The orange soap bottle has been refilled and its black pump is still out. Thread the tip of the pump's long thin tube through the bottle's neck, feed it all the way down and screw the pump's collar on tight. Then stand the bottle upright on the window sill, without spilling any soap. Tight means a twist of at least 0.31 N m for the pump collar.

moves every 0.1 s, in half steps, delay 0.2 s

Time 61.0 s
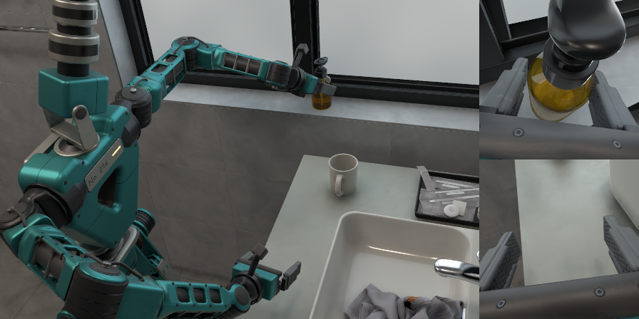C537 R493741466543540581588500453093e422670393 L539723621563557552564500423072e438684624

hold
L499498499
L489490491
L480478483
L468468473
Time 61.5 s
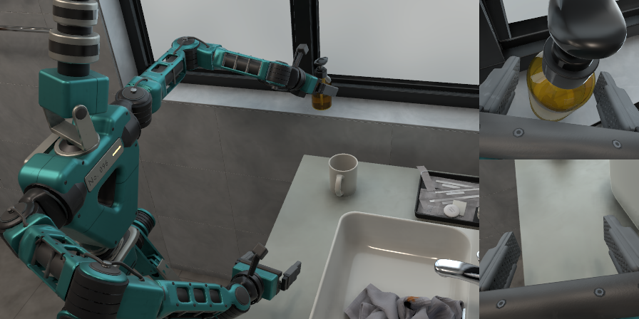C537 R493741466543540581588500453093e422670393 L538722621563558552564500423083e438684624

L458458462500502500506
L459448451500508500500
L467446444500516500508
L476452449500518500500
L484464461500516500500
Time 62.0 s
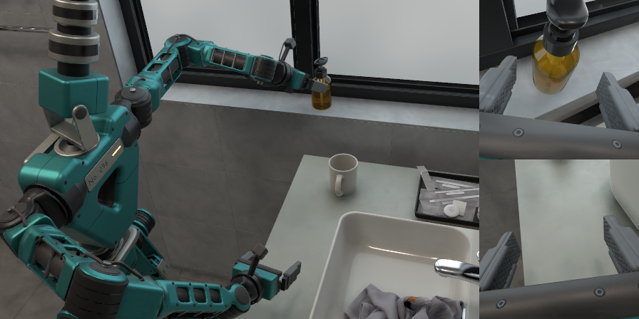C537 R493741466543540581588500453093e422670393 L529711610565557550561500421093e434683626

L493482477
L499494493
hold
hold
hold
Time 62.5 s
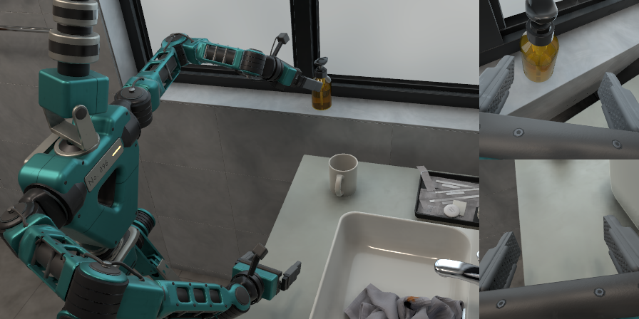C537 R493741466543540581588500453093e422670393 L526705603569557544553500415094e432682626

hold
hold
hold
hold
hold
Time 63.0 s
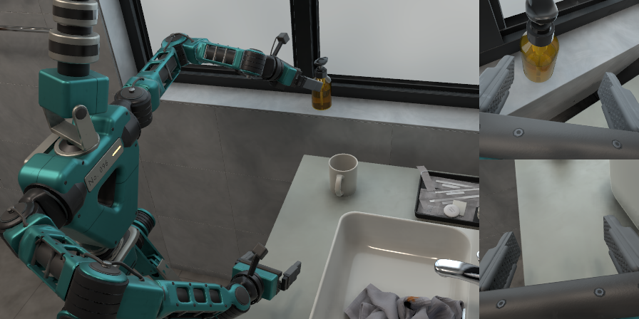C537 R493741466543540581588500453093e422670393 L526705603569557544553500415094e432682626

hold
hold
hold
hold
hold
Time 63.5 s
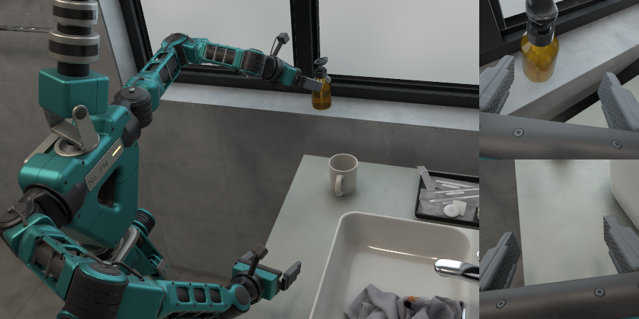C537 R493741466543540581588500453093e422670393 L526705603569557544553500415094e432682626

done
